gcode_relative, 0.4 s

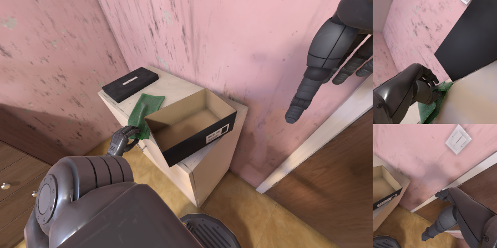R 364 52 344, 0 0 -100, 100 0 0, 96, tips 15 -12 123, 21 106 124, 4 106 125, -13 107 122, -28 104 102. L 206 498 16, 85 24 -47, -45 -13 -88, 17, tips 15 -31 124, 21 -64 125, 4 -63 125, -12 -62 122, -28 -64 109. Camera 128 59 484, 42 50 -76, 68 -72 -11

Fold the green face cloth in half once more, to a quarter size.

T2 G91 G1 X-1.2 Y-0.6 Z-3.6 A0.0 B0.0 C0.0 S5.9
T2 M100 (thumb) 0.1 -3.1 0.2
T2 M100 (index) 0.0 5.4 0.1
T2 M100 (middle) 0.0 6.2 0.1
T2 M100 (ring) 0.0 6.0 0.0
T2 M100 (little) 0.0 6.3 0.0
